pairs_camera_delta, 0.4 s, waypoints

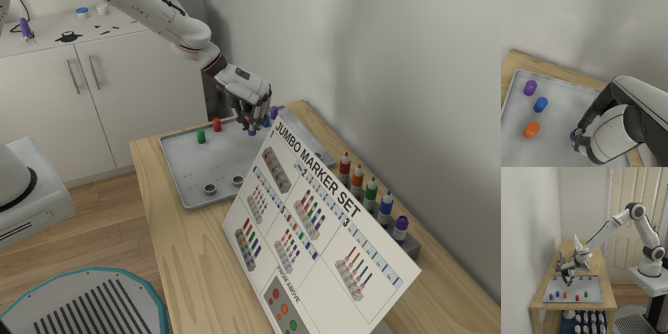R 6 -120 1148, 6 77 63, 99 4 -14, 3, tips 22 47 176, 23 80 178, 9 63 91, -14 58 81, -30 58 74. Base. Camera 715, -6 -77 -64

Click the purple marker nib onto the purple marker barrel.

position x=+0 y=-60 z=-82 rotation rx=+0.2 ry=-0.6 rz=+0.0 grip=-3 thumb thumb_x=+2 thumb_y=+14 thumb_z=-4 index index_x=+2 index_y=-14 index_z=-5 middle middle_x=+0 middle_y=+2 middle_z=-2 ring ring_x=+0 ring_y=+3 ring_z=-2 little little_x=+1 little_y=+0 little_z=+0 | base forward=+0 left=+0 turn_left=+0.0
